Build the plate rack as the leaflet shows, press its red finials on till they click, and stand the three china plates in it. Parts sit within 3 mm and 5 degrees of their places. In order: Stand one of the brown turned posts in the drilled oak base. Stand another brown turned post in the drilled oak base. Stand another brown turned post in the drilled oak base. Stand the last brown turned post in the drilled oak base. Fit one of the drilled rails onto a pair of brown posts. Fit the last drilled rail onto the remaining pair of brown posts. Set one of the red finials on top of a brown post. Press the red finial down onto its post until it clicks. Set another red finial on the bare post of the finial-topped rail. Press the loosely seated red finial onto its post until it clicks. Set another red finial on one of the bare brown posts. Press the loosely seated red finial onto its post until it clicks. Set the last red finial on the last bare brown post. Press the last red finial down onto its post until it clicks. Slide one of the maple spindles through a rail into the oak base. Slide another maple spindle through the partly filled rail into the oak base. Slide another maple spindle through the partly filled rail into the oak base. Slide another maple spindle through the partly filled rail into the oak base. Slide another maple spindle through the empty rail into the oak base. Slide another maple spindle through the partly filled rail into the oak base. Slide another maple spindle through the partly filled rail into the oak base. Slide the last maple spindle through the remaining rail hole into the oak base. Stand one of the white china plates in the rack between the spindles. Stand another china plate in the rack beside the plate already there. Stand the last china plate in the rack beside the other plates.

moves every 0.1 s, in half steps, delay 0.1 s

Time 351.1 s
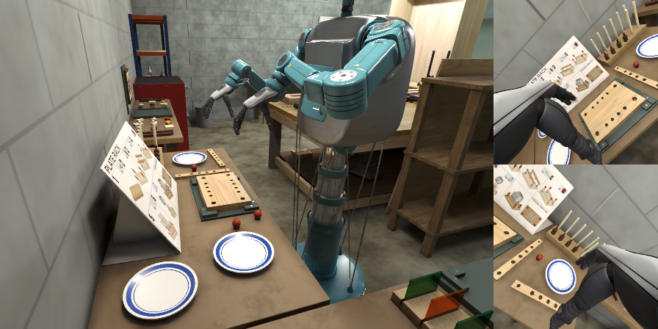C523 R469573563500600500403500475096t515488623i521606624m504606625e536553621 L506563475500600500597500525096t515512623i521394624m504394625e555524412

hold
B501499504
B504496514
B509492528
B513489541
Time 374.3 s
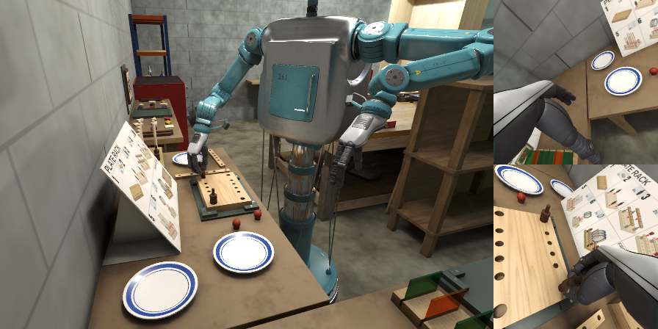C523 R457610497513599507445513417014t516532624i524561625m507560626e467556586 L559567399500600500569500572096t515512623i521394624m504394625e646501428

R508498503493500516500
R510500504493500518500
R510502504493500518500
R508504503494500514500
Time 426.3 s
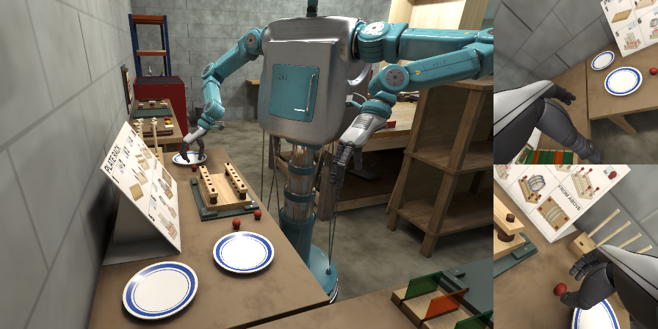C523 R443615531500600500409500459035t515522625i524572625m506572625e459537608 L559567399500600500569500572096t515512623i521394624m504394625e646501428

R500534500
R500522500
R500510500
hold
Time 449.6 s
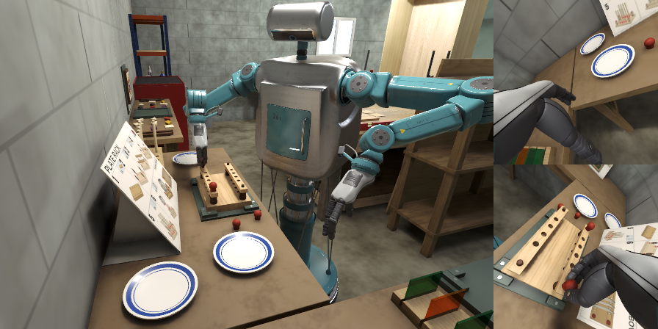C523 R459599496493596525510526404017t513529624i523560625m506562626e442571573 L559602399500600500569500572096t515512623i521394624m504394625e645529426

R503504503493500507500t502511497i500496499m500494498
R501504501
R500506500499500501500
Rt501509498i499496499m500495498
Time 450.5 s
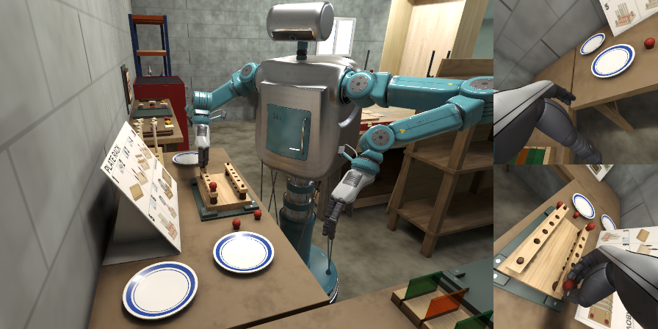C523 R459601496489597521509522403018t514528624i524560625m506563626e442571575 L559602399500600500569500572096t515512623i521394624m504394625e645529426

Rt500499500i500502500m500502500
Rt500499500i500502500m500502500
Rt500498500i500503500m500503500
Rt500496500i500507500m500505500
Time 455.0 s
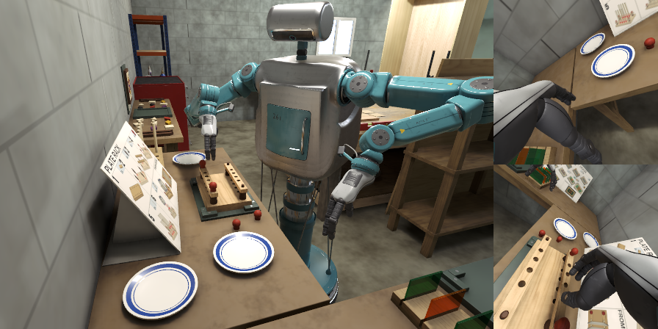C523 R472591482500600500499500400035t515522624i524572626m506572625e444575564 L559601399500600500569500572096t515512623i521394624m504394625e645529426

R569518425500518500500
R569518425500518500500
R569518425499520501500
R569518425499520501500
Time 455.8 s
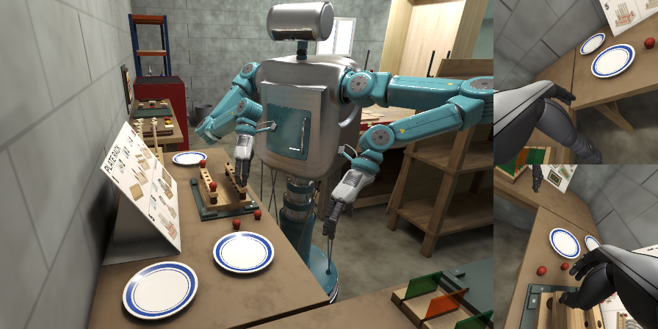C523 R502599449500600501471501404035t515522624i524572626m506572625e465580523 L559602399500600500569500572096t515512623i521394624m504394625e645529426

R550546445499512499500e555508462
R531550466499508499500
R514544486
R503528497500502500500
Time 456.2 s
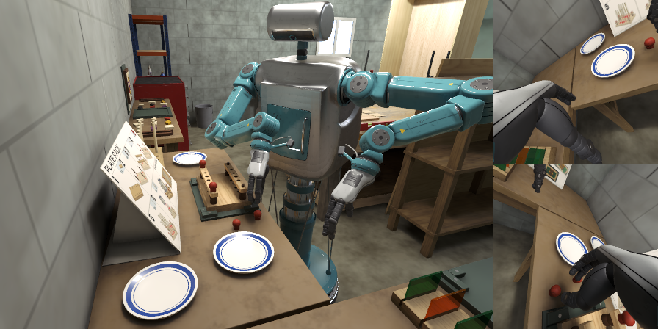C523 R510609441500600500465500406035t515522624i524572626m506572625e474582518 L559602399500600500569500572096t515512623i521394624m504394625e645529426

hold
L500500500
hold
R499504499
R499516499
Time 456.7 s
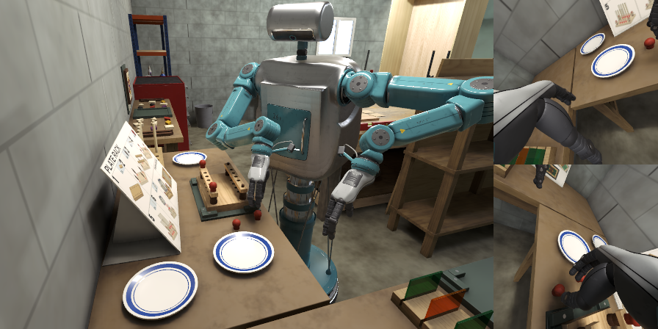C523 R510610441500600501465500406035t515522624i524572626m506572625e474583518 L559601399500600500569500572096t515512623i521394624m504394625e645529426

R499532499
R500542500
R500544500
R500534500
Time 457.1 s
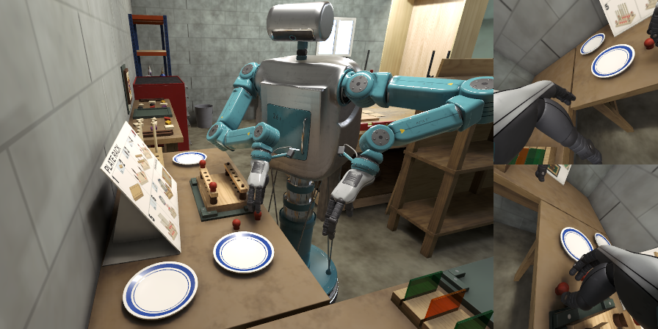C523 R510617441500600501465501406035t515522624i524572626m506572625e475585521 L559601399500600500569500572096t515512623i521394624m504394625e645529426

R500522500
R500512500
hold
hold
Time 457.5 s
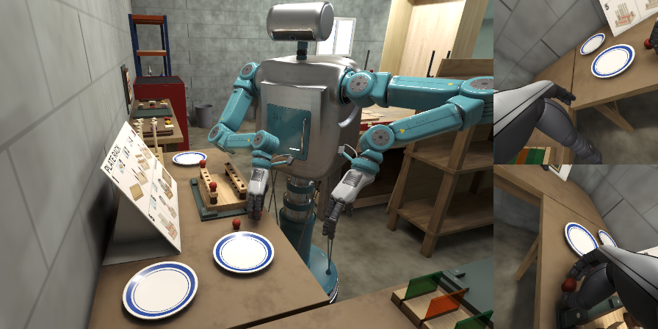C523 R510621440500600501465501406035t515522624i524572626m506572625e476586522 L559601399500600500569500572096t515512623i521394624m504394625e645529426

Rt500503500i500496500m500498500
Rt500505500i500494500m500495500
Rt500505500i500494500
Rt500504500i500494500m500495500
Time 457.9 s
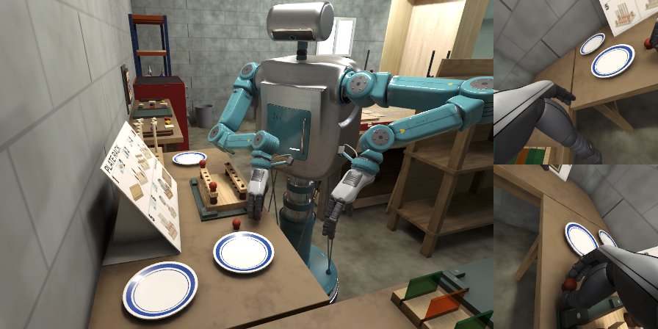C523 R510621440500600501465501406026t515526624i524566626m506568625e476586522 L559601399500600500569500572096t515512623i521394624m504394625e645529426

Rt500504500i500494500m500495500
Rt500504500i500494500m500495500
Rt500499500i500499499m500495500
Rt500502500i500497499m500499500
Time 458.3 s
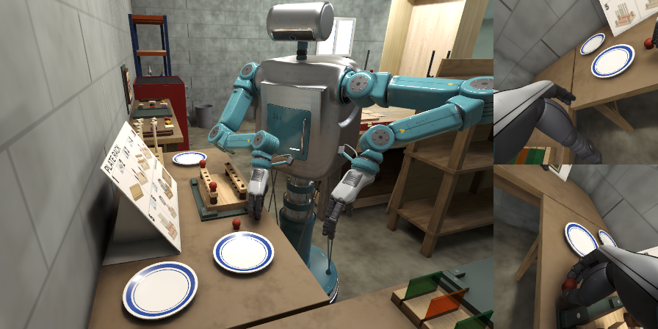C523 R510621440500600501465500406020t515527625i524562626m506563626e476586522 L559601399500600500569500572096t515512623i521394624m504394625e645529426

Rt501508498i499495499m500498499
Rt501512497i499494499m500498498
R500496500m500497498
R499480501t501511497i499493498m500496498
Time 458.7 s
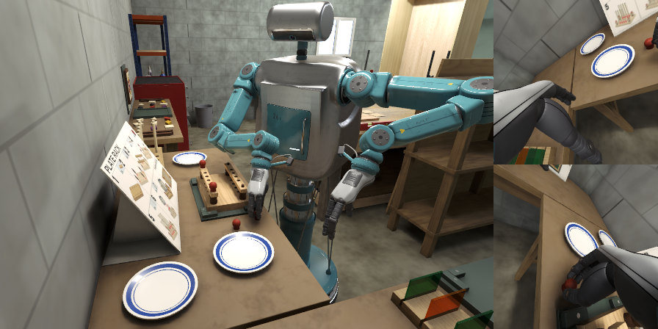C523 R510621441500600501465501406018t515529624i524561626m506563625e476586522 L559601399500600500569500572096t515512623i521394624m504394625e645529426

R499460501500500497500m500495499
R491440508503500494500e480480489
R480424520506500492500
R466420537509500489500t501511497m500495498
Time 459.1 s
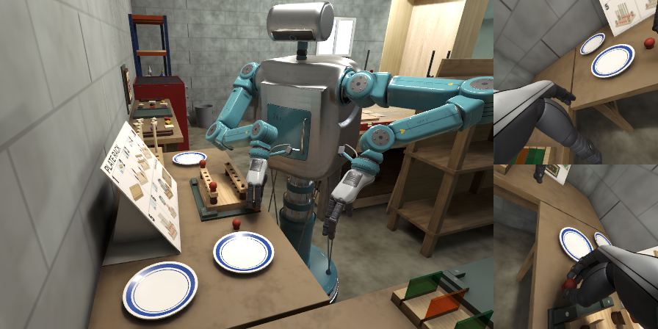C523 R508609443504600502465503406018t515529624i524561626m506562625e472583520 L559602399500600500569500572096t515512623i521394624m504394625e645529426

R455428551510500487500t501513497i499492498e438464514
R450444555510500487500t501514496i499491497m500494497e421450522
R455460551509500489500e426450528
R469484537i498492497e448468527
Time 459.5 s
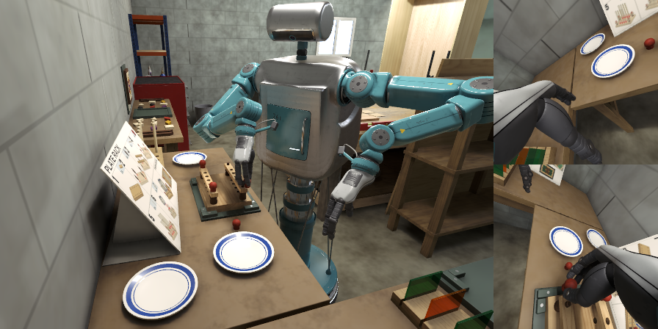C523 R498596454513599508466512407017t515529624i525560626m506562625e458574525 L559601399500600500569500572096t515512623i521394624m504394625e645529426

R480504523503500497500e470484521
R490510510t502512497i498494498m500495498e489494511
R497504503501500499500t502510498i498495499m500496499
hold
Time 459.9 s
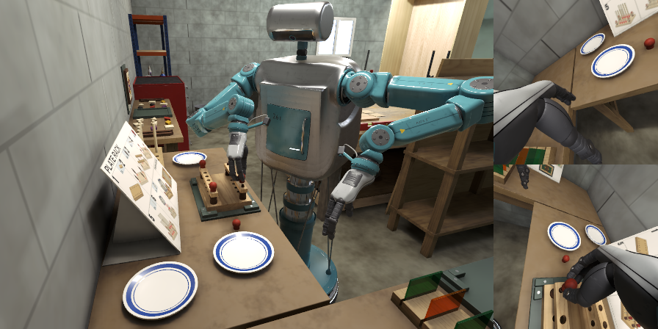C523 R496597457514599509466513407018t515529624i524561626m506562625e454572528 L559601399500600500569500572096t515512623i521394624m504394625e645529426

Ri499494498
hold
R500504500
R499508501496500499500
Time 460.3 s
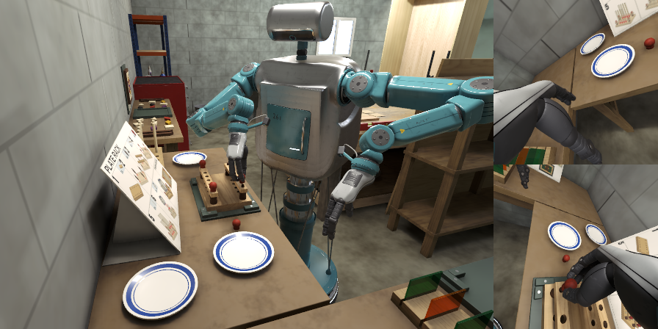C523 R496597457514599509466514407018t515529625i525561626m506563625e454573528 L559601399500600500569500572096t515512623i521394624m504394625e645529426

R499512501
R499510501
R500508500499500499500
R503504500
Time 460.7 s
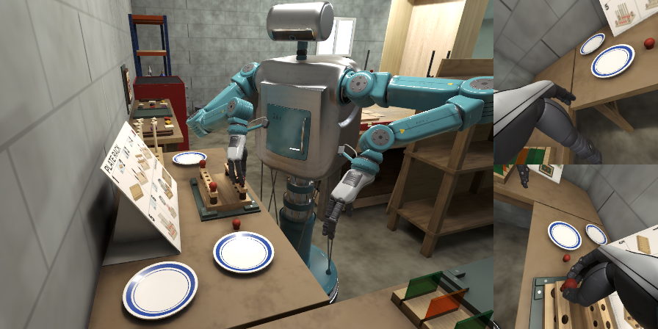C523 R496599457515599507466512407018t515529625i525561626m506563625e453574530 L559602399500600500569500572096t515512623i521394624m504394625e645529426

R504502501499500501500
R504500504
R504500504497500506500
R504502504491500511500
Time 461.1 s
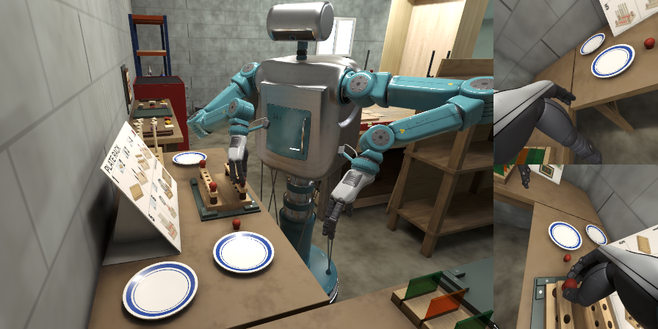C523 R497599458513599506466510407018t515529625i525561626m506563625e454574530 L559601399500600500569500572096t515512623i521394624m504394625e645529426

R506502503489500514500
R503502503490500513500
R504500501491500511500
R501502501494500508500
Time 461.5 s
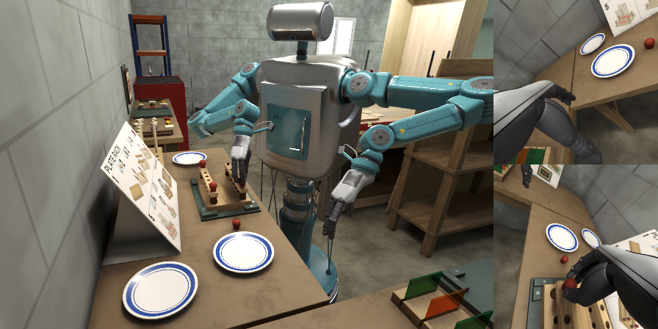C523 R497600458503600498465500406018t515529625i525561626m506562625e454575531 L559601399500600500569500572096t515512623i521394624m504394625e645529426

R501504501496500504500
R501506501
R500506500
hold
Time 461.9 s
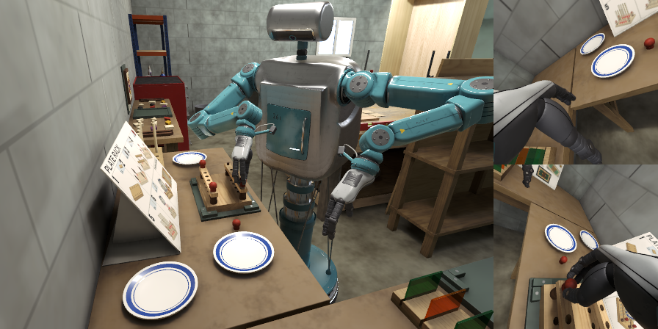C523 R497601458502600496465497406018t515529625i525561626m506562625e454576531 L559601399500600500569500572096t515512623i521394624m504394625e645529426

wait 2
Rt501505499i499497499m500498499
Rt500499500i500499500m500499500
Ri500501500m500501500
Rt500499500i500502500m500502500
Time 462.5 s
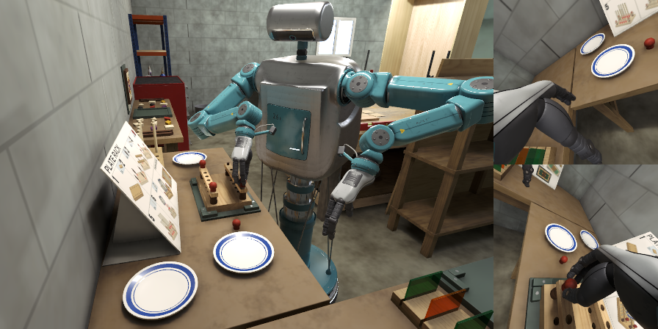C523 R497601458502600496465497406020t515527625i525561626m506563626e454576531 L559601399500600500569500572096t515512623i521394624m504394625e645529426

Rt500498500i500503500m500503500
Rt500497500i500503500m500503500
Rt500496500i500507500m500504500
Rt500499500i499505500
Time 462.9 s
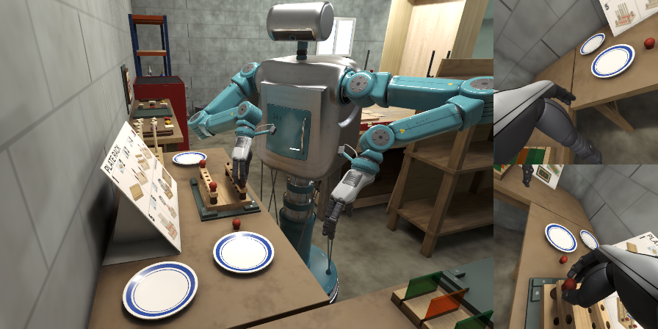C523 R497601458502600496465497406026t515525625i525565626m506566626e454576531 L559601399500600500569500572096t515512623i521394624m504394625e645529426

hold
hold
R500490500
R500474503
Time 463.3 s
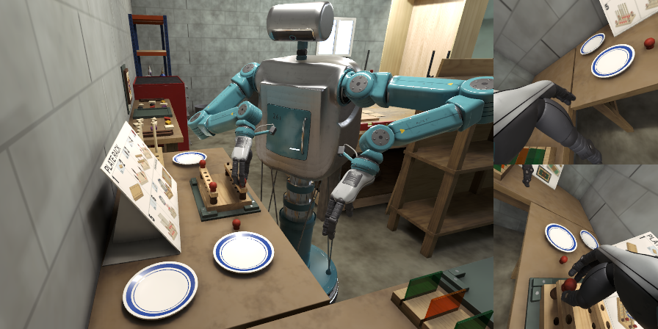C523 R497601458502600497465497406030t515524625i524569626m506569626e454576531 L559601399500600500569500572096t515512623i521394624m504394625e645529426

R500470503t500507500i500493500m500494500
Rm500489500
R500496500t500507500i500492500m500494500
Rt500506499i500494499m500495499
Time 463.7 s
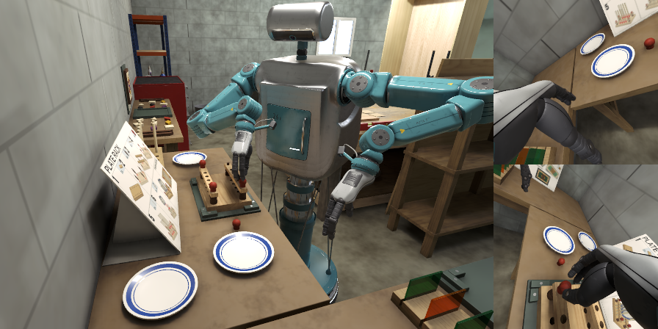C523 R497596458502600496465497406017t515530625i524563626m506561626e454574530 L559601399500600500569500572096t515512623i521394624m504394625e645529426

Rt500502499i500497499
Rt500506498i499496498m500495498
Rt500499500i500499500m499500500
Rt500504499i500497499m500499499
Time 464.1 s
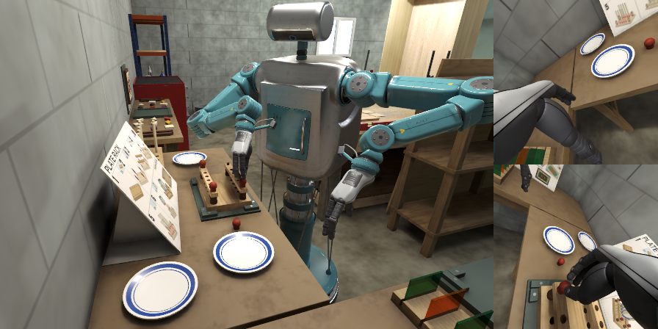C523 R497596458502600496465497406006t516536623i523557625m506557624e454574530 L559601399500600500569500572096t515512623i521394624m504394625e645529426

Rt501509498i499496499m500497499
Rt501513496i499494498m500494498
hold
Rt499494502i501504501m500503501
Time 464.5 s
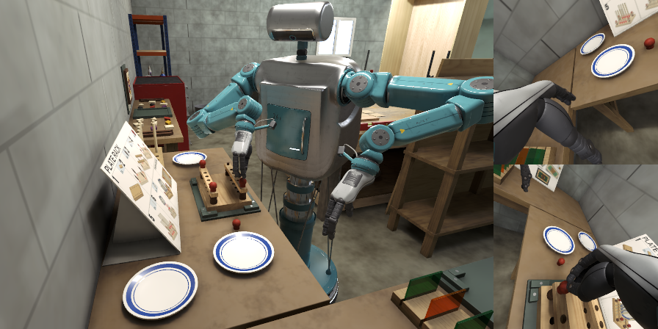C523 R497596458502600496465497406000t516544621i523554624m506553623e454574530 L559601399500600500569500572096t515512623i521394624m504394625e645529426

R500506500t499492503m500505502
R500516500i501503501
R500524500
R501526501
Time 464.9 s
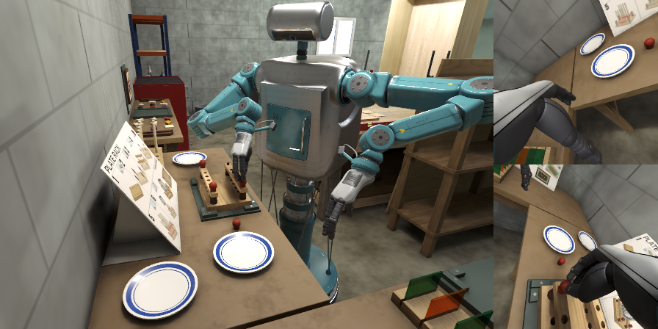C523 R497598458501600495465496406005t515537624i524557625m506556623e454575531 L559601399500600500569500572096t515512623i521394624m504394625e645529426

R500528503m501503503
R500526503t500499500
hold
R501526504t500502499i499500500m500504502
Rt501508498i499497499m500501501
Rt501513496i499495498m500499500
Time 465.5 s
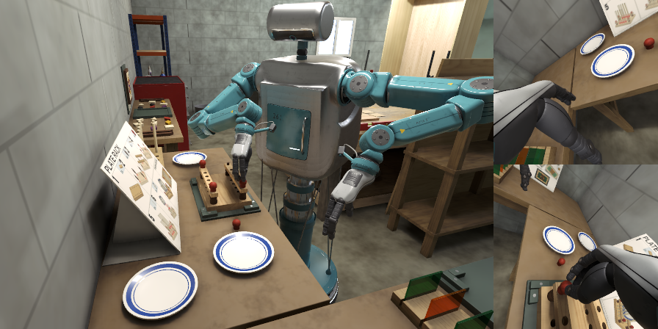C523 R497598458501600495465495406005t515536623i524557625m506556622e454575531 L559602399500600500569500572096t515512623i521394624m504394625e645529426

Rt501513496i499495498m500497500
R500520503t501507498i500499500m500499501
R500510503t501504499i500500501m500501502
R501500501t500503499i500501500e497492494
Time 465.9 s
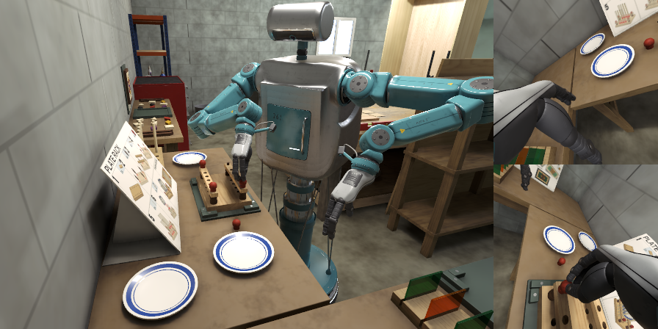C523 R497598458501600496465496406003t515538623i524556625m506557623e454575531 L559602399500600500569500572096t515512623i521394624m504394625e645529426

R501490501t500498500i500504500m500503502
R500478497503498500500t500491502i500508501m500507502
R499466487500494500500t500484502i500514501m500512501
R496472467500488500500t500485501i500512501m500511501
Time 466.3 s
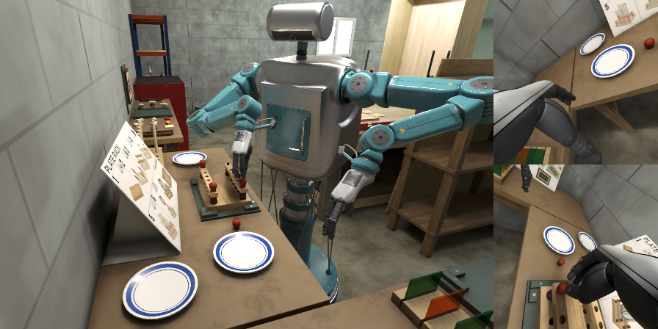C523 R497594457502600497467497406018t515531624i524564625m506564625e453572528 L559601399500600500569500572096t515512623i521394624m504394625e645529426

R493486442501478501500i500508500
R492500426503472500500m500503500
R489510424501468501500
R489518426500466500500
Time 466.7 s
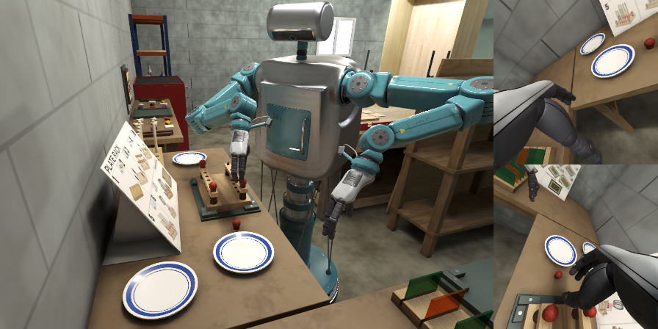C523 R495593443501600499486499401035t515522624i524572625m506571625e454568522 L559601399500600500569500572096t515512623i521394624m504394625e645529426

R492528429500464500500
R493540436499466501500
R493558448500468503500
R496562465500474500500
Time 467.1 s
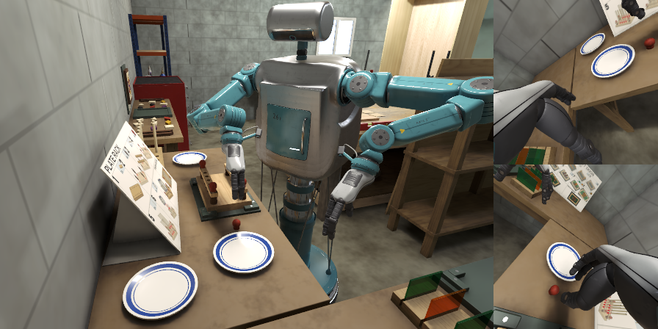C523 R493602430500600501511500401035t515522624i524572625m506572625e458566517 L559601399500600500569500572096t515512623i521394624m504394625e645529426

R497556483500482500500
R499540496499490501500
R500518500
hold
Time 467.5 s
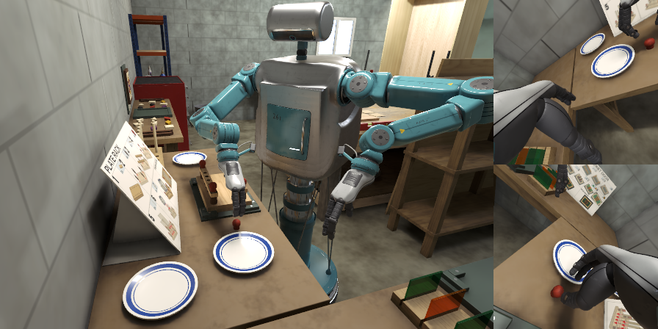C523 R493610427500600500520500402035t515522624i524572625m506572625e460569517 L559601399500600500569500572096t515512623i521394624m504394625e645529426

hold
R500516503
R500534503
R500544503
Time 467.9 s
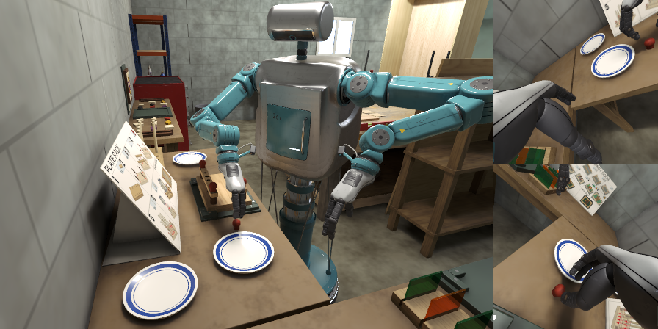C523 R493613428500600500520500402035t515522624i524572625m506572625e460570518 L559601399500600500569500572096t515512623i521394624m504394625e645529426

R499542501
R499534501
R500522500e501502501
R501512501
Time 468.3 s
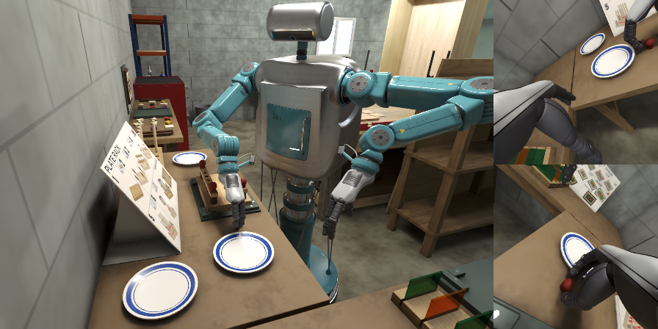C523 R493621428500600500520500402035t515522624i524572625m506572625e462573519 L559601399500600500569500572096t515512623i521394624m504394625e645529426

R500504500
hold
Rt500504500i500497500m500497500
Rt500506500i500495500m500495500
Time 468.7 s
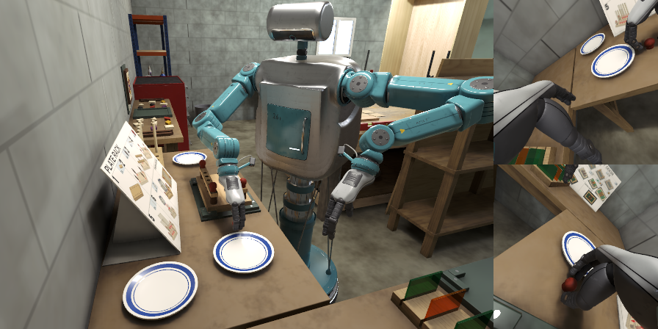C523 R493621428500600500520500402034t515522624i524571625m506571625e461573519 L559601399500600500569500572096t515512623i521394624m504394625e645529426

Rt500506500i500495500m500495500
Rt500505500i500495500m500495500
Rt500504500i500495500m500495500
Rt500504500i500495500m500495500
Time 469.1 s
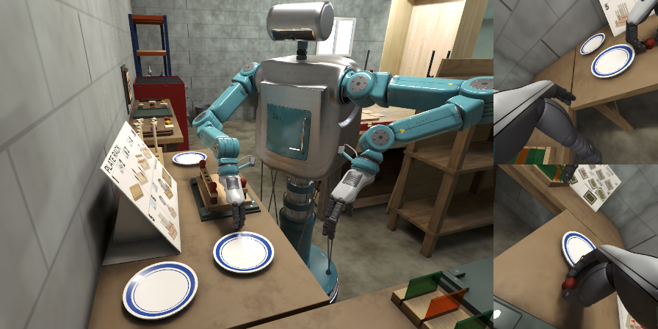C523 R493621428500600500520500402021t515529625i524565626m506565625e461573519 L559601399500600500569500572096t515512623i521394624m504394625e645529426

Rt500499500i500494500m500499500
Rt500504499i500498499m500498499
Rt501510497i499497498m500497498
Rt501512497m500496498
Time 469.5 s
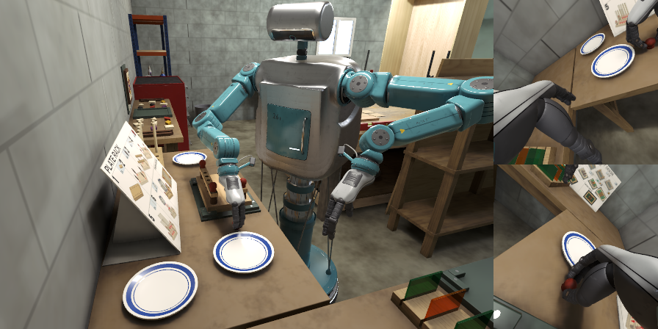C523 R493621428500600500520500402019t515529624i524563625m506563625e461573519 L559601399500600500569500572096t515512623i521394624m504394625e645529426

R500498500t501510498
R500482500i500495499
R499460501501498499500
R499436510501492499500m500495499
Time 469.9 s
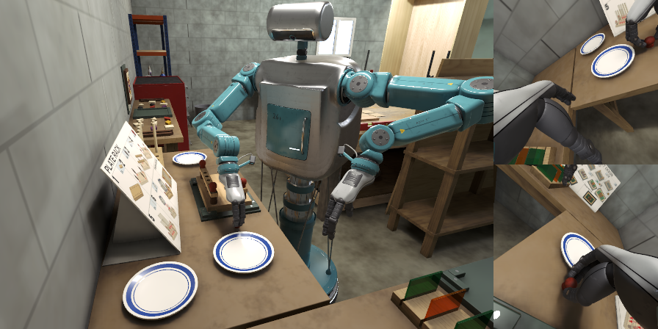C523 R493617428500600500520500402019t515530624i524563625m507563625e460571519 L559601399500600500569500572096t515512623i521394624m504394625e645529426

R497420523503484500500
R493418544504480499500t501511497i499495499m499495498
R490426564506476497500t501512496i498494498m499494497
R487440581507474499500t501513496
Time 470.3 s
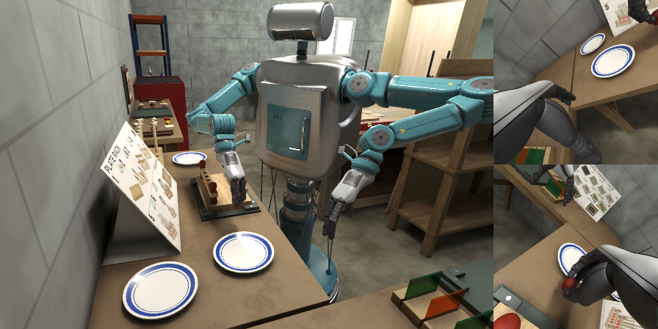C523 R492600437501600503534502406018t516530624i524563625m506563625e452565522 L559601399500600500569500572096t515512623i521394624m504394625e645529426

R486454590507472499500
R487468598508470497500m500495498
R487476600510470499500
R487484603508470500500
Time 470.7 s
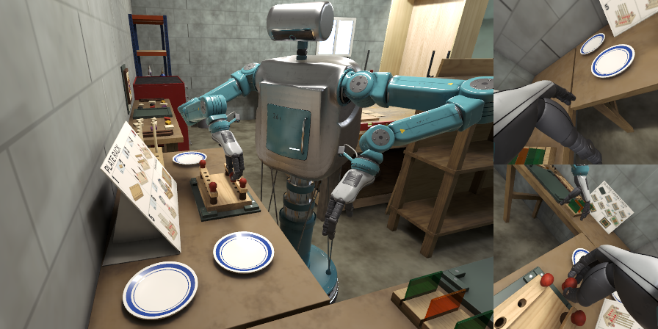C523 R489592458500600507553506415018t516530624i523563625m506563625e443562535 L559601399500600500569500572096t515512623i521394624m504394625e645529426

R487488603508468500500e466486568
R486490605510468499500
R486492605508470500500
R487496603508472500500
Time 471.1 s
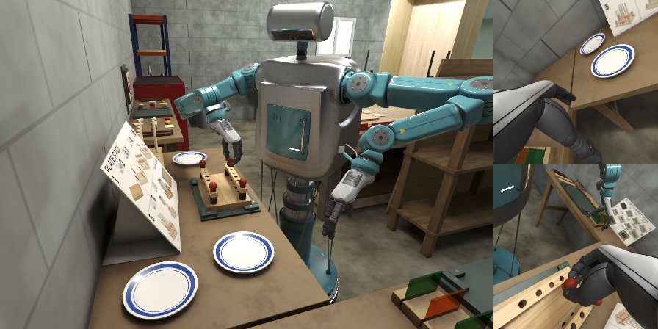C523 R486590480497599512571510430018t516530624i523563625m506563625e437559550 L559602399500600500569500572096t515512623i521394624m504394625e645529426

R487500603508474500500
R488512593507478501500
R490526581506482500500
R494534551504488499500
